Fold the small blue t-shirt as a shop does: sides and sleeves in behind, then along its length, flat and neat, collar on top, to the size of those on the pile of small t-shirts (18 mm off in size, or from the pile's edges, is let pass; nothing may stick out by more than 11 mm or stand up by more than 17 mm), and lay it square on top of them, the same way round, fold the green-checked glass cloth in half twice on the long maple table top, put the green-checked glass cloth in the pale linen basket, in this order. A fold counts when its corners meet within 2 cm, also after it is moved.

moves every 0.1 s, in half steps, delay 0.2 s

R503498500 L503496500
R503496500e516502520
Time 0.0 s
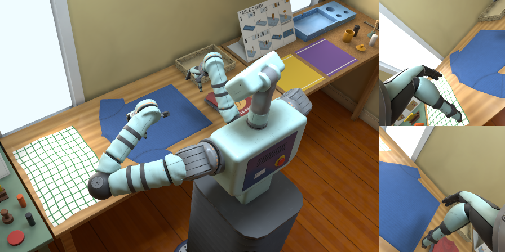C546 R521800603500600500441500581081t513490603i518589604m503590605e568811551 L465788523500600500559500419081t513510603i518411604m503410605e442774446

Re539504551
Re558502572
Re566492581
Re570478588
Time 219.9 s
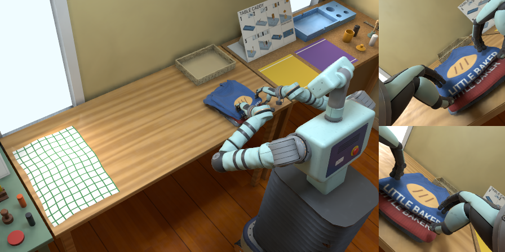C546 R609849631469595507438474574035t513515605i518563605m503562606e703849624 L585849608498595532562526426034t513484605i518437606m503437605e553843526

R500518500492500491500 L500518497490500493500
R500520500492500494500 L500520497493500495500
R501516499494500497500 L500516500496500496500
R501510499497500497500 L500510500497500497500
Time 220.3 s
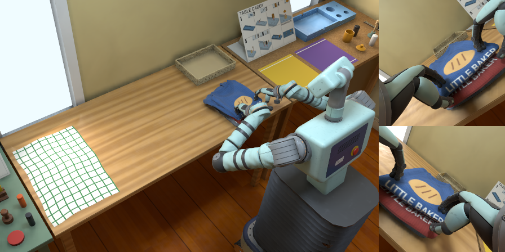C546 R609852632475597500436483575035t513515605i518563605m503562606e701848624 L585853607504597525564517425034t513484605i518437606m503437605e554844526

L501504499
hold
hold
hold
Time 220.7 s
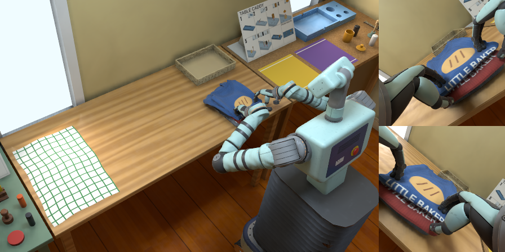C546 R609855632476597498436486575035t513515605i518563605m503563605e701849624 L585855608505597523564514425034t513484605i518437606m504437605e554844526

hold
R500500497
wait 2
Li500500499
Lm500499501
Rt500503500i500498500m500498500 Lt500498500i500502500m500501501
R500502500505500506500t500506500i500495500m500495500 L500500500503500503500t500495500i500504500m500504500
R499502501512500510500t500506500i500495500 L499502501508500506500t500495500m500505500
R499502501512500510500t500506500i500495500m500495500 L499502501510500507500t500495500i500504500m500505500
R499502501510500507500t500505500i500495500m500495500 L499500501508500509500t500496500i500504500m500505500
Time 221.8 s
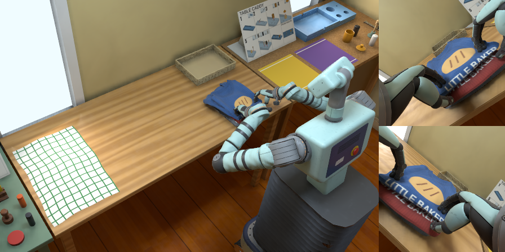C546 R609855632473596502436481575029t513519605i518560605m503560605e702849623 L585855608504597525564517425029t513482605i518439605m504440605e554844526

R499500501507500507500t500505500i500495500m500495500 L499500501507500507500t500496500i500504500m500504500
R499500501507500507500t500505500i500494500 L499500501508500506500t500496500i500504500m500505500
R497500500510500507500t500505500i500494500m500496501 L499500501510500507500t500496500i500504500m500504500
R497500500511500509500t500505500i500494500m500496501 L499500501511500509500t500496500i500504500m500504500
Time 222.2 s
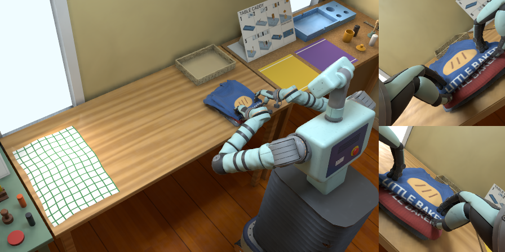C546 R608855633468594508438472573017t513525605i518554606m504555605e705850622 L584855609498595531563525426020t513477605i518444605m504445605e553845524

R499500501509500510500t500506499i500494499m500495500 L499500501510500507500t500495500i500504500m500504500
R497500503508500509500t500506500i500493500m500494500 L497500503508500506500t500495500i500504500m500504501
R497500503507500505500t500507500i500493500m500494500 L497500503507500505500t500495500i500505500m500504501
Rt500505500i500492499m500494500 L499500501504500504500t500494499i500505500m500505500
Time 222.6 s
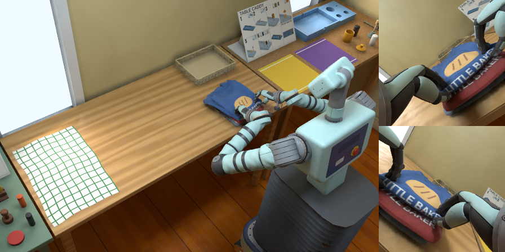C546 R608855633461591515440463571009t513529605i518549606m504551606e707851621 L583855609493592538561534428012t513473605i518448605m504449605e553845523

R500500500501500501500t500502499i500491497m500493499 Lt500493499i500506500m500505500
Rt501509497m500496498 L500500500t499496499i500506499m500506499
Rt501516495i499492497m500495497 Lt499498499i500507499m500501499
Rt502521493i498490496m500493496 Li500507499
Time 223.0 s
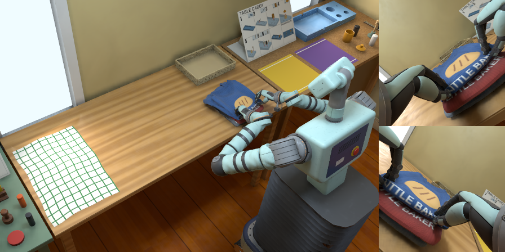C546 R607855634460590518441460570004t512529606i519542605m503548607e708851621 L583855610490591540560538429006t513471605i518453606m504452606e552844522

R500502500t502521493
Li499506498
Rm501493497 Lt500491498i499504498m500502499
Lt501486496i499507497m500504499
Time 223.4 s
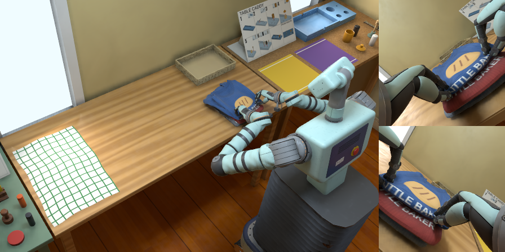C546 R607855634460590518441460570002t512530606i519542605m503548606e708851621 L583855610490591540560538429006t513473605i519457606m504452605e552844522

Lt501482494i499510496m500505498
hold
hold
hold
hold
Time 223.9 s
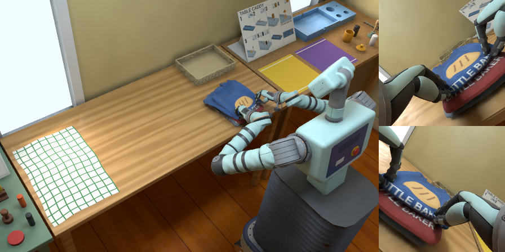C546 R607855634460590518441460570002t512531606i519542605m503548606e708851621 L583855610491591541560538429003t514470605i519457606m504452605e552844522

R500498500e500494506 L500498500
R500496500 L500496500
R500494500 L501494499
R500492497 L500492497
R500490497 L500492497e496494504
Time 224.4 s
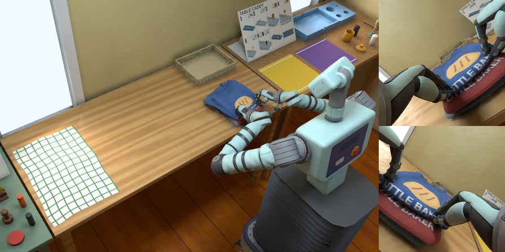C546 R607854634460590518441460570001t512531606i519542605m503547606e708850621 L583854610491591540560538429002t514470605i519457606m504453605e552844522

R501492499 L503494497e496494504
R503494497 L504494496
R503496494
R505496493 L503496494
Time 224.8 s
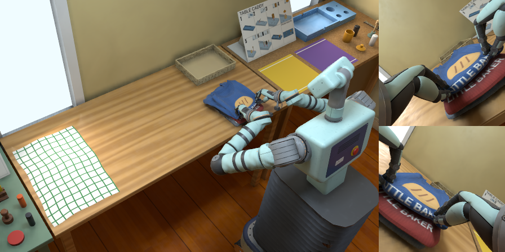C546 R607853634460590518441460570001t512531606i519542605m504547605e708850622 L583853610491591540560538429002t514469605i519457606m504454605e552844523

R506496492 L505496493
R507496490 L506496492
R507498490 L506498492
R507498490 L507498490
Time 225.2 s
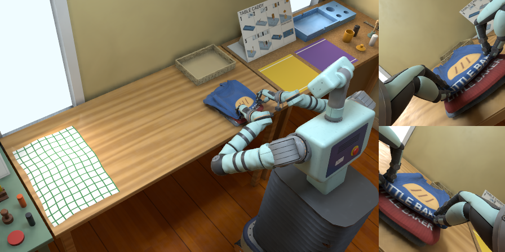C546 R608853633460590518441460570001t512531606i519542605m504547605e708851621 L584853609491591540560538429002t514469605i519457606m504453605e552844523

R507496490 L509496492
R507496490 L507496493
R507498493 L503498494
L502498496
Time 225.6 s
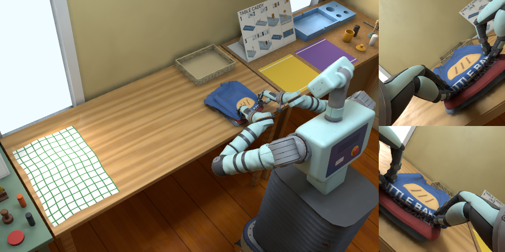C546 R610853631460590518441460570001t512531606i519542605m504547605e709852620 L585853607491591540560538429002t514469605i519457606m504453605e553845522

hold
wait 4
R502498496 L503498497
R503498494 L503498494
R505498493 L505498493
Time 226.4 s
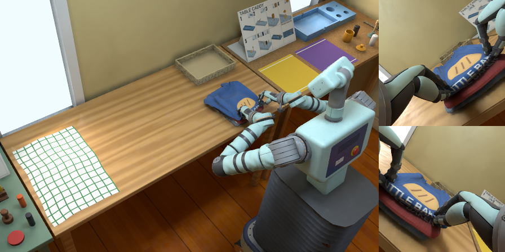C546 R610853630460590518441460570001t512531606i519542605m504547605e709852620 L585853607491591540560538429002t514469605i519457606m504453605e553846522

R506498492 L506498492
R506498492 L507498493
R505498493 L507498493
R505500493 L506500492
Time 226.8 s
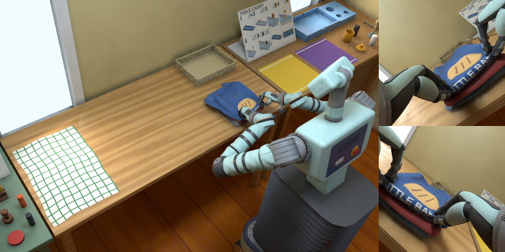C546 R611853629460590518441460570001t512531606i519542605m504547605e710852619 L586853606491591540560538429002t514469605i519457606m504453605e554847521

R506500492 L505500493
R506498492 L505498493
R506498492 L506498492
R506498495 L507498493
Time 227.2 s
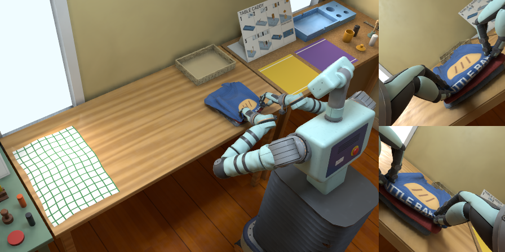C546 R612853628460590518441460570001t512531606i519542605m504547605e711853618 L587854605491591540560538429002t514469605i519457606m504453605e555847521

R504498496 L506498495
hold
hold
hold
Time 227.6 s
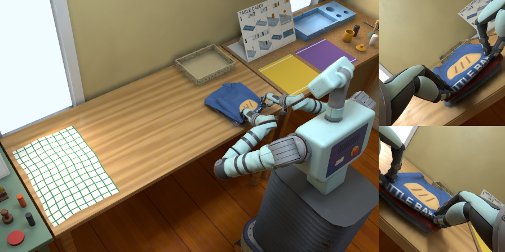C546 R613853627460590518441460570001t512531606i519542605m504547605e711853617 L588854604491591540560538429002t514469605i519457606m504453605e556848520

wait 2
R503498494 L502498496
R505498493e503496503 L502500496
R505498493 L504500496
R505498493 L504498496
R506500492 L503498494
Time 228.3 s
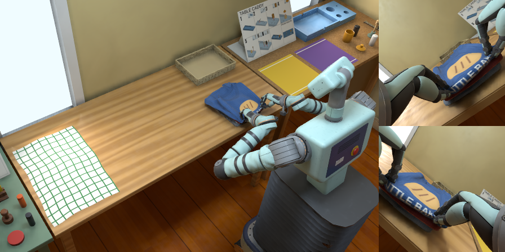C546 R613854626460590518441460570001t512531606i519542605m504547605e712853617 L588854603491591540560538429002t514469605i519457606m504453605e556848520

R505500493 L503500494
hold
hold
hold
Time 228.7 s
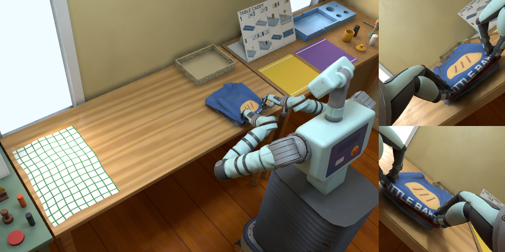C546 R614854625460590518441460570001t512531606i519542605m504547605e713854617 L589854603491591540560538429002t513469605i519457606m504453605e556849519

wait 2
R504498496t502518494i498491496m500496498 L503498497t501487496i498508497m500502499e496496504
R506498495t501506497i499504500m500503499 L504498496t500497498i499498499m500496500e497496503
R505498493t500491499i500514501m500512500 L505498493t499509500i499486501m500488501
R503498494t500484499i500519500 L505498493t499515500i499482500m500487501
R503498494t500482499i499517499m500513500 L503498494t499515500i499482499m500486500
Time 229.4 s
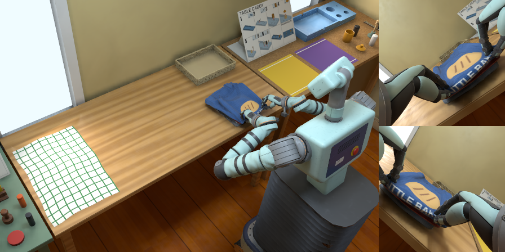C546 R615854625460590518441460570002t512532605i519545606m503549605e713854616 L589854602491591540560538429004t513469604i519455606m504451605e556849520

R504498496t500490500i499510499 L504498496t500509500i499491499m500493500
R504498496m500504500 L504498496
R505498493i500501500 L503498494
R505498493 L505498493
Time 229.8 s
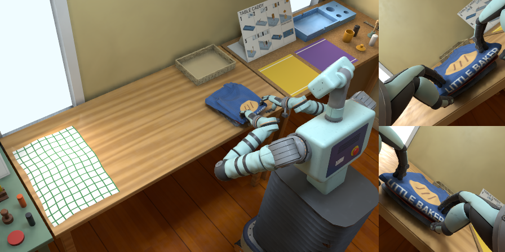C546 R615854624460590518441460570034t512516604i518563605m503562605e714854616 L590855601491591540560538429034t512484604i518437605m504437605e556849519

R505498493 L505498493
L506498495
R504498496 L504498496
hold
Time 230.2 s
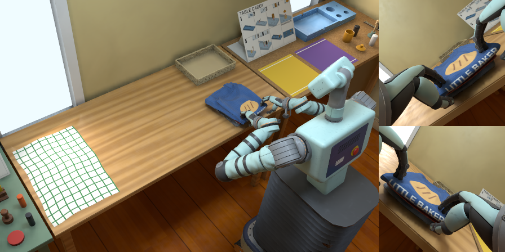C546 R616855623460590518441460570035t512516605i518563605m503563605e714855615 L591855600491591540560538429035t513485605i518437605m504437605e557850519

hold
L500498497
hold
R500498497
R500496497 L501496499
R503492497499500499500 L503492497
R504486496 L503486494499500499500
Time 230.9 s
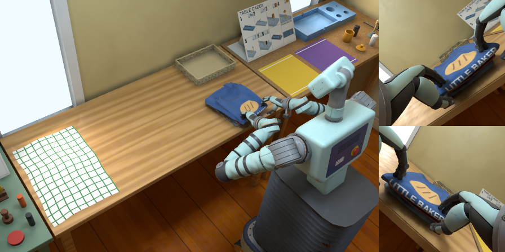C546 R616855622460590518441460570035t512516605i518563605m503563605e715855615 L591855600491591540560538429035t513485605i518437605m504437605e557850518

R503482494499500499500 L503482494
R503476494497500497500 L503476494499500499500
R503470494494500497500 L504472496497500497500e509504516
R502468496493500495500e473496509 L503468497497500497500e512504519
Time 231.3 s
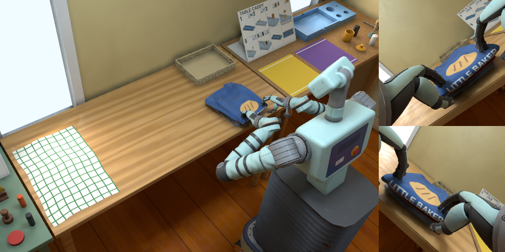C546 R617853622461591517440461570035t512516605i518563605m503563605e713855615 L591853599491591540560537429035t513485605i518437605m504437605e558851519

R500466500492500494500 L501466499495500494500e520508522
R499464501490500493500 L497464500490500493500e526510525
R497462506488500490500 L494462505489500491500e533510533
R494462511486500488500 L491462508489500488500e537508537
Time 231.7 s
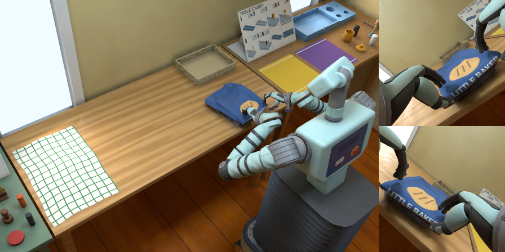C546 R617846621464593512439467572035t512516605i518563605m503563605e707855616 L592846599494593537561532428035t513485605i518437605m504437605e562853523

R491464514488500490500 L490464509489500488500e539508540
R489466515488500490500 L487466512489500488500e541504544
R489468515488500490500 L485472514488500490500e528494542
R491474517488500490500 L485478514488500490500e506482536
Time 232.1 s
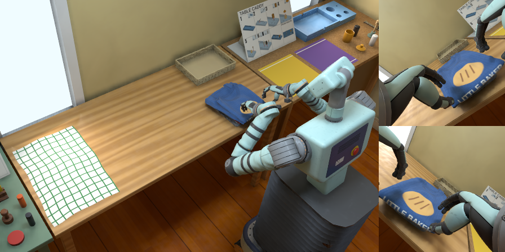C546 R616839624471596502437479575035t512516605i518563605m503563605e696853618 L590839601503596528563520425035t513485605i518437605m504437605e571855530

R488482516488500490500 L485482514489500491500e468466524
R487488515489500491500 L485486514489500491500e441454516
R485492516489500491500 L481488512491498490500e446458512
R485492519490500493500e492468529 L481488512491498490500e461466511
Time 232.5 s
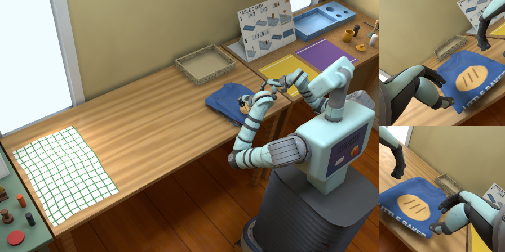C546 R614834628479598493435492576035t512516605i518563605m503563605e687847623 L587835604511598519564508424035t513485605i518437605m504437605e572851538

R485490519490500493500e499460534 L481490515490500493500e467466509
R485490522490500493500 L481490518490502493500e469464507
R483492523489500491500 L479490519491500490500e474466507
R481492523489500491500 L476492522491500490500e476468509
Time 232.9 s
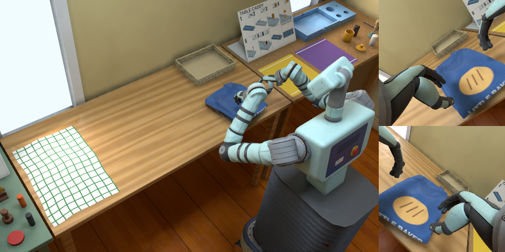C546 R610833632486598484435503576035t512516605i518563605m503563605e685840629 L582833608517598511565497424035t513485605i518437605m504437605e561842541

R478492526492500491500 L474492522492500491500e478468509
R478494529492500491500 L474494522492500491500e481470509
R478494529490500493500 L473494524492500491500e484468509
R478494529490500493500 L473494524490500493500e485466511
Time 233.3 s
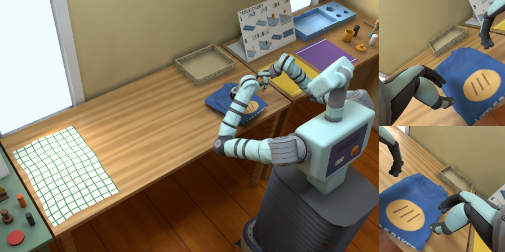C546 R606832638493597476436514575035t512516605i518563605m503563605e681834632 L577832613524597503564486425035t513485605i518437605m504437605e555834542

R479494530490500493500 L472494523490500493500e490468512
R479496527492500494500 L472496523492500491500
R479496525495500494500 L476496522493500493500
R484496521495502494500 L481496518495500494500
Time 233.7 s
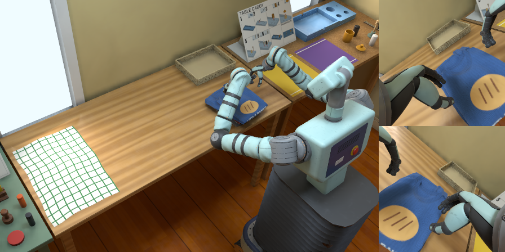C546 R601831645499595468437524574035t512516605i518563605m503563605e675829633 L571832618531595495563476426035t513485605i518437605m504437605e551826544

R489496515 L484496512497500497500
R494496508499500499500 L491496508499500499500
R498496504 L497496503
hold
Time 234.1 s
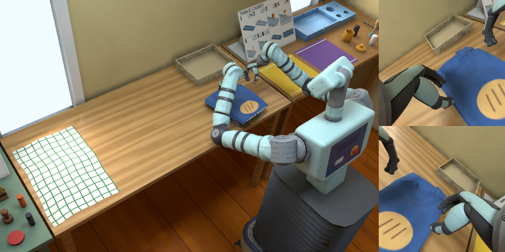C546 R597831650503593464438530573035t512516605i518563605m503563605e670825634 L566832623535593491561470427035t513485605i518437605m504437605e552823547

hold
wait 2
L503496497
hold
hold
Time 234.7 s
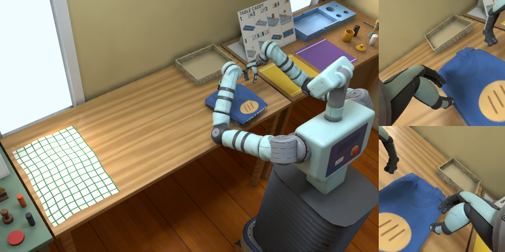C546 R597831651504593464438531572035t512516605i518563605m503563605e670824634 L566832623536593491561469427035t513485605i518437605m504437605e552823548

R499500499t500497500i500503500m500503500 L503498500t500503500i500497500m500497500
R496504501t500494500i500505500m500506500 L503502503500500503500t500505500i500494500m500494500
R493508504503500500500 L502508509t500505500m500495500
R490512507 L501512513500500503500
R490514507504498502500 L501516513501500504500
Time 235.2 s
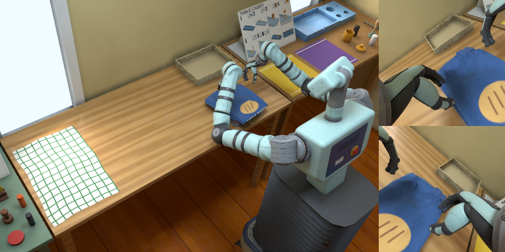C546 R596832651504593464438531573042t512512605i518566605m503566605e669825633 L566832624534593490562470427042t512488605i518433605m504433605e553823548

R490516507506498500500 L501516513501500504500
R490516507506500500500 L502516511501500504500
R491516505504500502500 L501516510503500506500
R493518504504500502500 L500518508
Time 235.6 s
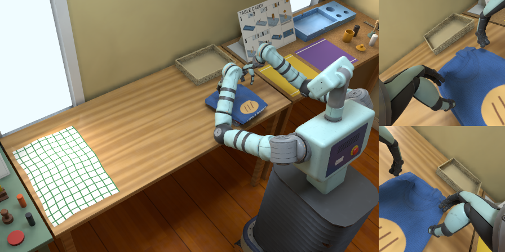C546 R593837653504594467438528573046t512510605i518568605m503568605e667826632 L566837628532594491562471427046t512490605i518432605m504432605e555825550

R494518503506500500500 L501518507501502504500
R496518501506498500500 L501518504501502504500e513516502
R497518500 L500518503501500504500
R499518501503500500500 L501520501
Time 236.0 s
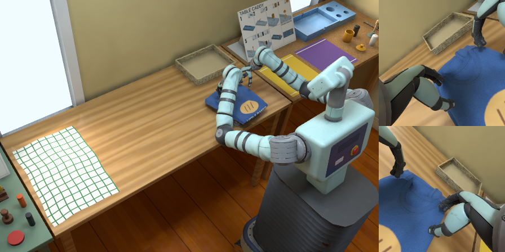C546 R591841655504595470437525574046t512510605i518568605m503568605e667828630 L565841630529595491563474426046t512490605i518431605m504431605e557827550

R500518503 L501520501
R500520500 L500520500
R500520500 L499520499
R501520499 L500520500
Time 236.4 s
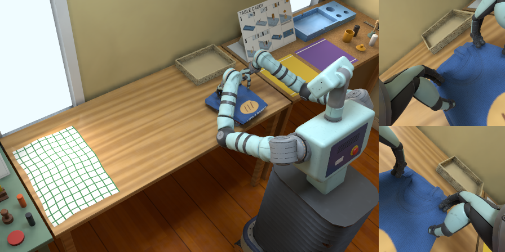C546 R590846656504596472437524574046t512510605i518568605m503568605e668830630 L565847631528596492563475426046t512490605i518431605m504431605e559830550

R501518499 L501518499
R501514499 L501512499
R501508499 L501508499
hold
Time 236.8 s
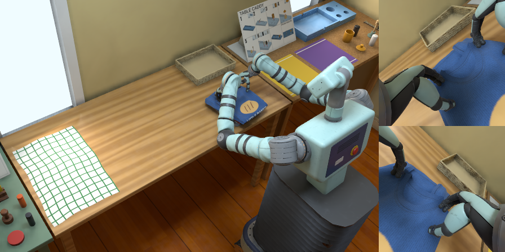C546 R590851656504596472437524574046t512510605i518568605m503568605e668832629 L565851631528596492563475426046t512490605i518431605m504432605e559832549

hold
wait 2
R499498499 L499498499
R496498501 L496498501m500499500
R496496504 L497498503
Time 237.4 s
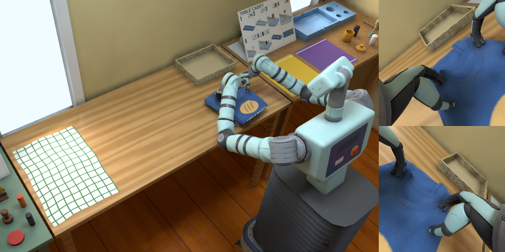C546 R590852656504596472437524574046t512510605i518568605m503568605e669832628 L565852631527596492563476426046t512490605i518431605m504432605e560833548

R496496504 L497498503
R494498503 L494496503
R494498503 L494496503
R496498504 L496498501m499498500
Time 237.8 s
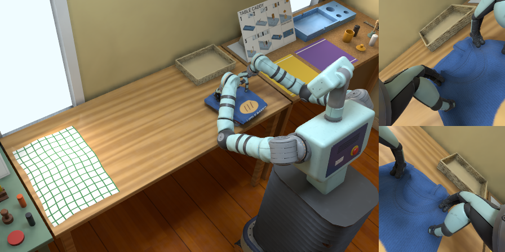C546 R589852657504596472437524574046t512510605i518568605m503568605e668831628 L564853632528596492563475426046t512490605i518431605m504432605e560832549

R496496504 L496498501
R494496503i500501500 L496496504
R494498503 L496496504m500497501
R496498501i499501500 L496498501
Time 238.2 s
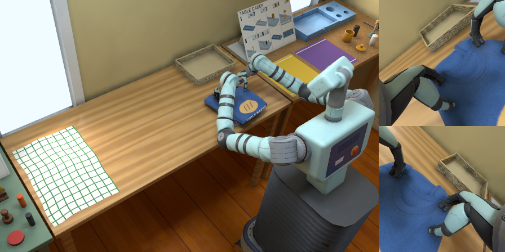C546 R587852658504596472437524574046t512510605i518568605m503568605e666830629 L562853633528596492563475426046t512490605i518431605m503432605e559832549

R497496503 L496498501
R499496501
Ri500501500
hold
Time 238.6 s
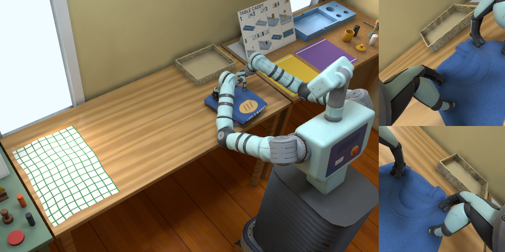C546 R586852659504596472437524574046t512509605i517568605m503568605e665829629 L561853634528596492563476426046t512490605i518431605m503431605e559831550

Lm500499500
hold
R501492499 L501492499
R501486499 L501488499501500501500
R503480497503500500500 L503484497500500503500
R502474496 L502478496500502503500m500501500
R502474496504498502500 L503476497501502504500
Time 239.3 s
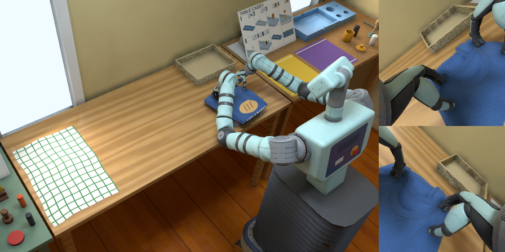C546 R586851659504596472437524574047t512509605i517569605m503568605e665828629 L561852634527596492563476426047t512490605i518431605m503430605e559831550

R502478496506498500500 L503480497501500504500
R503484497 L503484497501500504500
R504488496503500500500 L504488496
R510492491 L507492490
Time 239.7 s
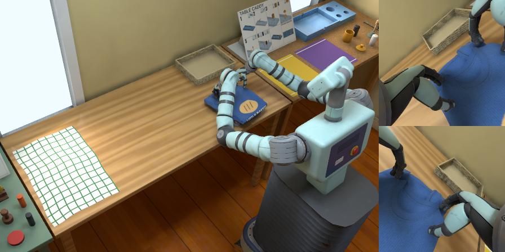C546 R586847659504597475436521574047t512509605i517569605m503568605e665827629 L561848634524597492563478426046t512490605i518431605m503431605e559829551

R518494484 L512494484499500501500
R522494480 L515492478
R522494480e507518493 L517494477
R516496485 L513496482
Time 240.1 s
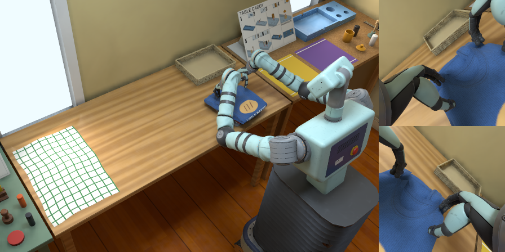C546 R588846658504597477436520574047t512509605i517569605m503568605e666828629 L563847632523597492563479426046t512490605i518431605m503431605e559830550

R510498491 L507498490
R506504495 L504502496
R503508497 L503506497
R501514499 L501512499
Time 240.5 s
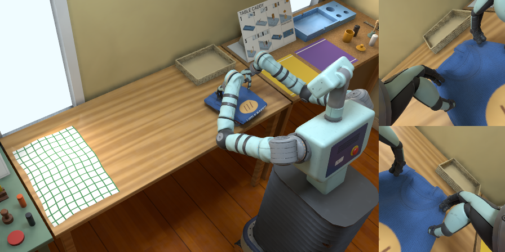C546 R591845655504597477436520574047t512509605i517569605m503568605e668832628 L565846629522597492564479426046t512490605i518431605m503431605e558832548

R501518499 L500516497
R501520499 L502520496
R503520497 L503518497
R502516496 L501514499
